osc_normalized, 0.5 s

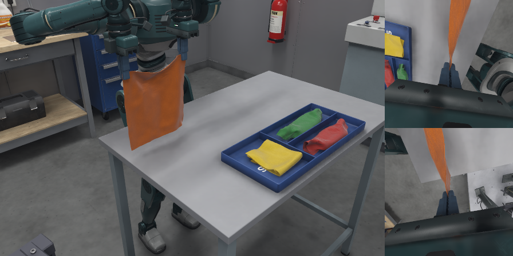R 332 -371 293, 0 0 -100, 100 0 0, 2. L 324 -134 294, 1 -1 -100, -100 0 -1, 2. Base. Camera 1197 -885 665, -65 58 -49, 68 74 -2

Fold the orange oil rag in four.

[-0.052, -0.060, -0.024, 0.000, 0.000, 0.000, 1.00, -0.057, -0.040, -0.026, 0.000, 0.000, 0.000, 1.00, 0.000, 0.000, 0.000]
